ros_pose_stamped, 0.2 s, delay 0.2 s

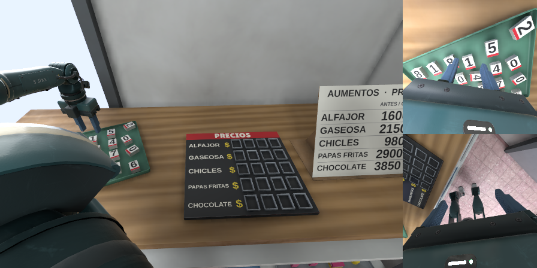R 396 -129 273, 0 0 -100, 0 -100 0, 110. L 260 724 63, 1 1 -100, 50 -87 0, 49. Base. Head 40 40. Camera 94 55 504, 59 49 -64, 64 -77 0
right_pose: {position: {x: 0.3962, y: -0.1289, z: 0.2734}, orientation: {x: -1.000, y: 0.001, z: 0.000, w: 0.001}}
right_gripper: {position: 0.1100}
left_pose: {position: {x: 0.2596, y: 0.7236, z: 0.0627}, orientation: {x: -0.967, y: -0.256, z: -0.006, w: 0.002}}
left_gripper: {position: 0.0493}
base: {forward: 0.0000, left: 0.0000, turn_left: 0.000}
head: {pan: 0.699, tilt: 0.700}

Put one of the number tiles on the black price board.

left_pose: {position: {x: 0.2541, y: 0.7201, z: 0.0625}, orientation: {x: -0.998, y: 0.059, z: -0.004, w: 0.002}}
